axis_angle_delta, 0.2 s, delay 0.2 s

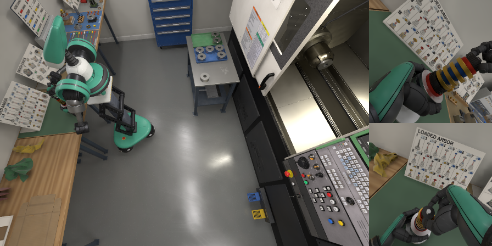R 401 -25 206, 1 36 -93, 100 -3 0, 15, tips 16 26 124, 15 69 125, 7 44 63, -10 41 57, -22 41 52. L 405 -35 86, 31 -95 -3, -95 -31 9, 64, tips 14 -10 124, 21 -88 125, 4 -90 125, -13 -92 121, -28 -91 108. Base. Camera -684 943 1361, -4 -43 -90, -99 13 -2

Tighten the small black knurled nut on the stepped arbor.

right position: 0.1 0.1 -0.2; rotation: 0.00 0.00 -1.00 32.3; gripper: 0.1; thumb: 0.2 1.5 -0.4; index: 0.2 -1.7 -0.5; middle: 0.0 0.1 -0.1; ring: -0.1 0.1 -0.1; little: 0.0 0.0 0.0
left position: 0.1 0.1 0.0; rotation: 0.41 0.90 0.15 0.5; gripper: 4.9; thumb: 0.3 -1.7 -0.1; index: 0.0 0.6 0.0; middle: 0.0 0.3 0.0; ring: 0.0 0.3 0.0; little: 0.1 -0.2 -0.1
